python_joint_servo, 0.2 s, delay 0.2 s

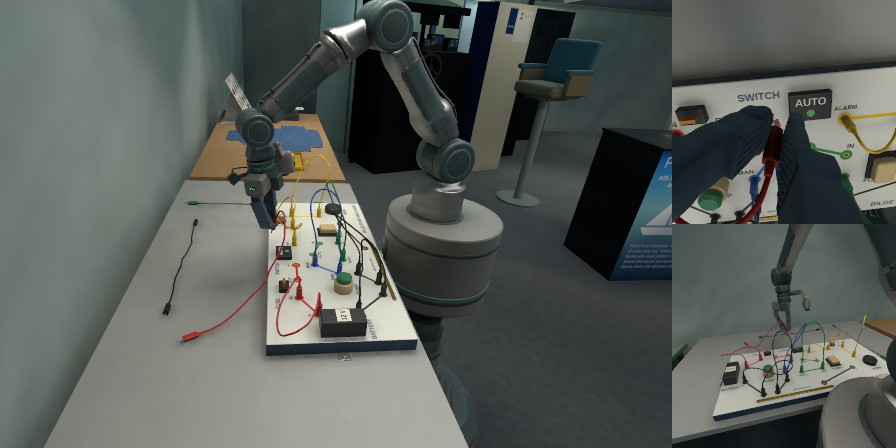R joints -36 31 101 -1 56 -142, 447 298 153, -11 -11 -99, -1 -99 11, 11. Torso joints 192. Base. Camera 105 1207 629, 17 -88 -44, -97 -22 7
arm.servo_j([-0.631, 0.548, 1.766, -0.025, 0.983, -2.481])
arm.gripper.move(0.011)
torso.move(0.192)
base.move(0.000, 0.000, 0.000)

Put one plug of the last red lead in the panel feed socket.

arm.servo_j([-0.581, 0.648, 1.855, 0.182, 0.974, -2.768])
arm.gripper.move(0.008)
